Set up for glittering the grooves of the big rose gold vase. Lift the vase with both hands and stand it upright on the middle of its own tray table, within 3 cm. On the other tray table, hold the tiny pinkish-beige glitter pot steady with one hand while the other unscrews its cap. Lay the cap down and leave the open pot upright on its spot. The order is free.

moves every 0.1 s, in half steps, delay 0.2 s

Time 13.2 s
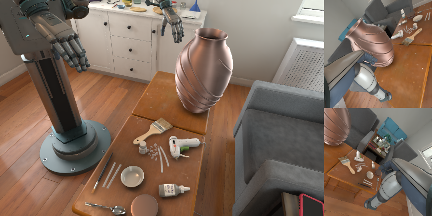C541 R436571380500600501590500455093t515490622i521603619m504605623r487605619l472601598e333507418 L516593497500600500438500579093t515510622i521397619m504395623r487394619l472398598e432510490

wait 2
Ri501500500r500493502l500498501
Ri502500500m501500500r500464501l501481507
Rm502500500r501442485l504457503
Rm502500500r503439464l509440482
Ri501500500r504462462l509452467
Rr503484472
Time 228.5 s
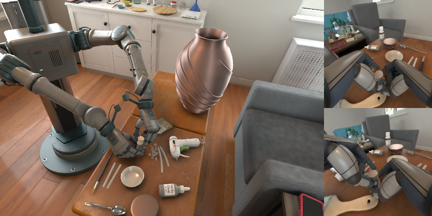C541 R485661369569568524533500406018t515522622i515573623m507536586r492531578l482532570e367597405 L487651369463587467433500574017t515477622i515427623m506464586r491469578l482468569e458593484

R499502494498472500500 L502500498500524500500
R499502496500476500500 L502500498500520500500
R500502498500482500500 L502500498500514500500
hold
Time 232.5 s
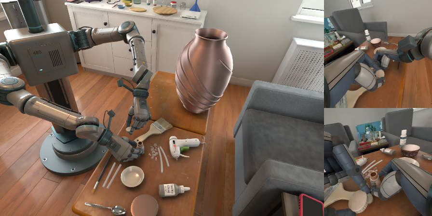C541 R486661370559568543559500419011t515526622i515567623m506536585r492531576l482532568e362616399 L474647383459588477453501588005t515472622i516436623m507468570r492471564l483469556e464591498

L493538508t501498499i500499500m500499506r499499504l501500506
L495536507t500499500m500499506r499500504l500500506
L495532507m500499506r499500504l500499506
L495528505t499500500m500499505r500500503l500499505
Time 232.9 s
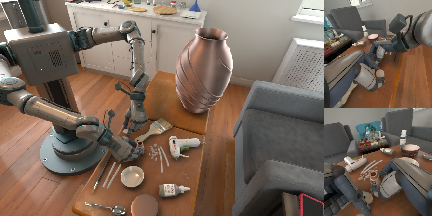C541 R486661369559568543558500419011t515526622i515567623m506536585r492531576l482532568e362616399 L471655386459588478454500589006t516472622i515434623m507467575r492470568l483469560e465591502

L496520503t500498500i500502500m500499504r500499503
L498512502m499499504l501499503
Lr500500502l500499503
hold
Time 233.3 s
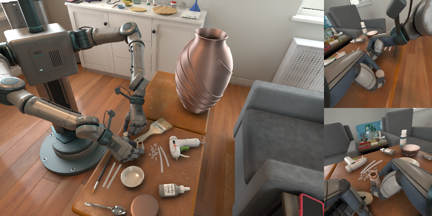C541 R486661370559568543558500419011t515526622i515567623m506536585r492531576l482532568e362616399 L471660387458588478454500589007t515472622i515434623m507466580r492470573l482469565e465593502

L500500500m500499501r500500501l500500502
Lm500499501
hold
L500504500t500498499m500500501l501500501
L500508500
L500510500
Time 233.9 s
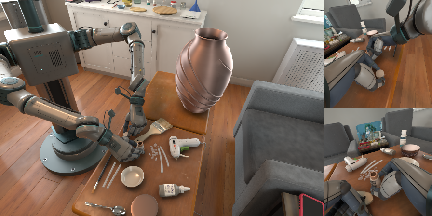C541 R486661370559568543559500419011t515526622i515567623m506536585r492531576l482532568e362616399 L470660388458588478454500589008t515472622i515434623m506465584r492469576l482468568e465593502

L500508500t500499500i500501500
hold
Lt500501500i500499500
Lt500504500i500497500
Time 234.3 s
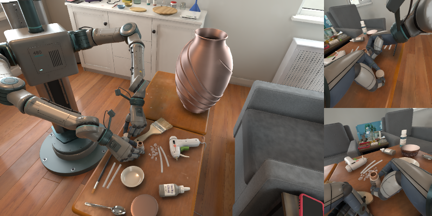C541 R486661370559568543558500419011t515526622i515567623m506536585r492531576l482532568e362616399 L471662388458588478454500589008t515472622i515434623m506465584r492469576l482469568e465594502

Lt500506500i500495500
hold
hold
Lt499504501
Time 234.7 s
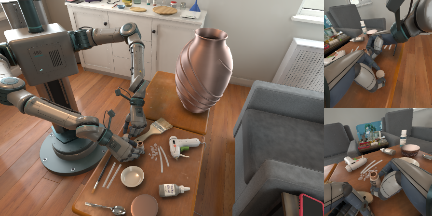C541 R486661370559568543558500419011t515526622i515567623m506536585r492531576l482532568e362616399 L471662388458588478454500589011t516474622i515430623m506465585r492469576l482469568e465594502

hold
Lt498504501
Lt498505501
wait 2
L500500502t498505500
L502496502t497505500
L505486503
L509474504t499501500
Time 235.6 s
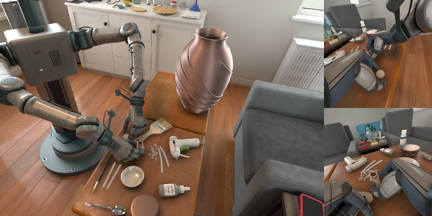C541 R486661370559568543558500419011t515526622i515567623m506536585r492531576l482532568e362616399 L471662388458588478454500589017t516479622i515429623m506465585r492469576l482469568e465594502

L509468506t501497500m500500501r500500501l500500501
L510466508t501496500m500499502l500499502
L510458516r500499501
L509450523e502490530
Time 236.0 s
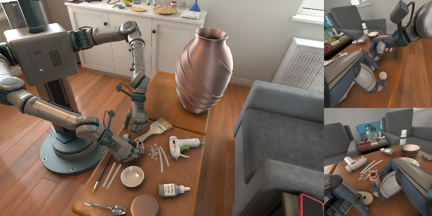C541 R486661370559568543559500419011t515526622i515567623m506536585r492531576l482532568e362616399 L472656389459588478454500589017t514479622i515429623m506465585r492469577l482469569e465592503

L510448527
L510450527r499500500l500500501
L509454523
L506460521
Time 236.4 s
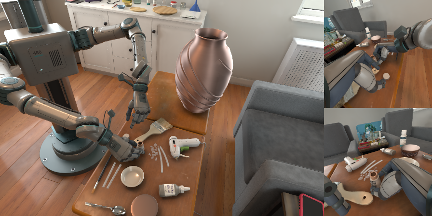C541 R486661370559568543559500419011t515526622i515567623m506536585r492531576l482532568e362616399 L475646394459588478453500588016t515477622i515429623m506464586r492468578l482468570e465590509

R502498500500508500500 L505474515
R502498500500516500500 L502484510
R502496500500522500500 L501492504
R502498500500528500500e516438519
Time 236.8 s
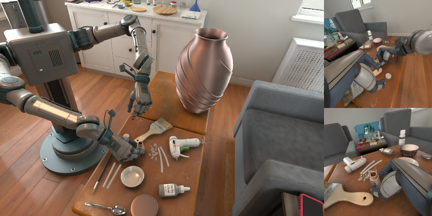C541 R486660369561568540555500417011t515526622i515567623m506536585r492531576l482532568e362615398 L476638398459588478454500589016t515477622i515429623m506464586r491468578l482468570e465587514

R502498502500530500500
R503496504500530500500 L500500500
R502496502500532500500e535456550
R503500504500534500500e522480536
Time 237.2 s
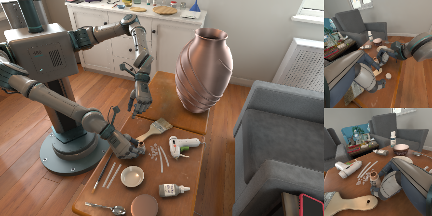C541 R486661369567568529540500408011t515526622i515567623m506536585r492531576l482532568e366602402 L476638398458588478454500589016t515477622i515429623m506464586r491468578l482468570e465587515

R503502504502528500500
R501504504502520500500
R500502502500512500500e503504504
hold
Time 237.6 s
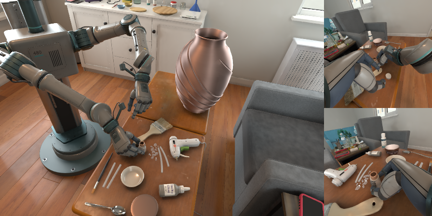C541 R487660369572568514519500402011t515526622i515567623m506536585r492531576l482532568e371597410 L476638398458588478454500589016t515477622i515429623m506464586r491468578l482468570e465587515

hold
hold
Rt499502500i500499500
Rt500501500
